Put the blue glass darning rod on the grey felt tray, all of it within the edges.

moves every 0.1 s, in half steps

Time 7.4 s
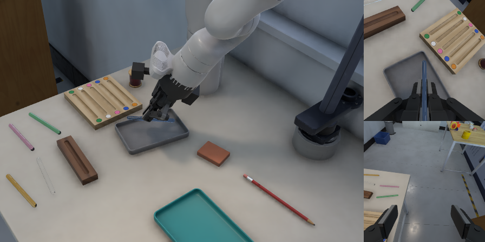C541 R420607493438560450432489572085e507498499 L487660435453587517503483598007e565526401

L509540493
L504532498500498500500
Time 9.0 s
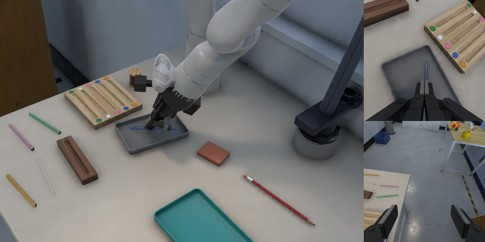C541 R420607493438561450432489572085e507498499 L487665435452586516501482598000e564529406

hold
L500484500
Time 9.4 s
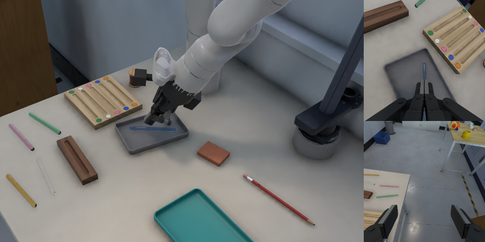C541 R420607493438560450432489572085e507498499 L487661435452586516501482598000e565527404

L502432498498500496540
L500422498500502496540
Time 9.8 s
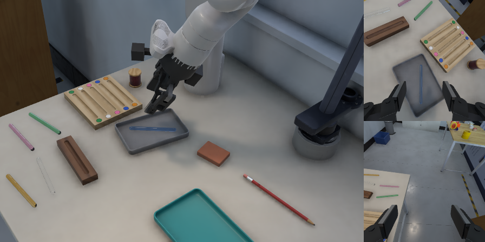C541 R420607493438561450432489572085e507498499 L488644435456588517501482598071e570518394

L502458500500500496500
L502480498
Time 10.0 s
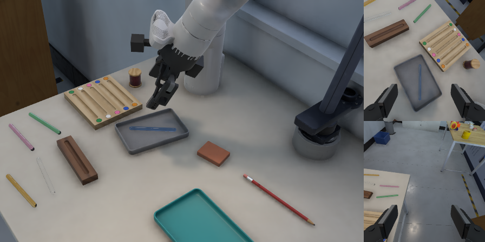C541 R420607493438561450432489572085e507498499 L488641435457589517501482598085e571516391

hold
hold
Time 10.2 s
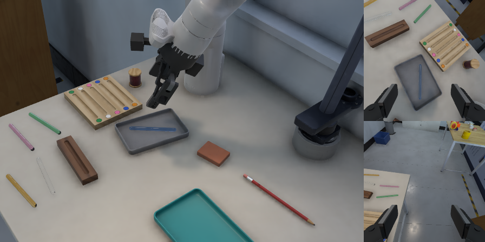C541 R420607493438561450432489572085e507498499 L488640435457589517501482598085e571516390

hold
hold
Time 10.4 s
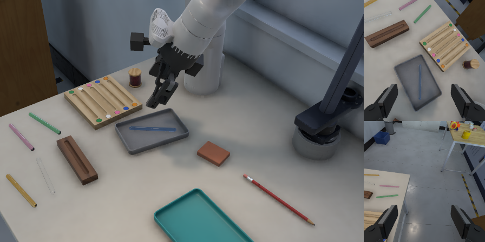C541 R420607493438561450432489572085e507498499 L488640435457589517501482598085e571516390

L500500500
hold
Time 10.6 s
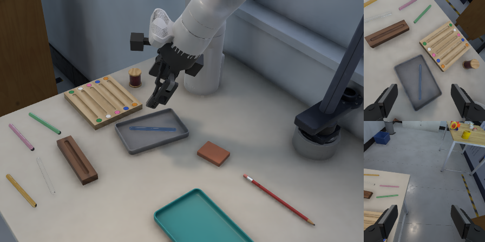C541 R420607493438561450432489572085e507498499 L488640435457589517501482598085e571516390

hold
hold
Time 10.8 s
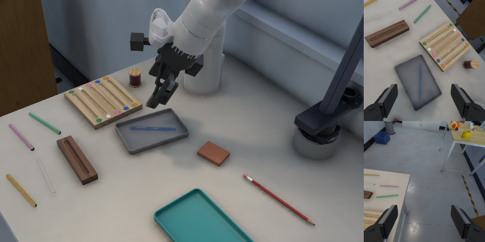C541 R420607493438561450432489572085e507498499 L488640435457589517501482598085e571516390

done
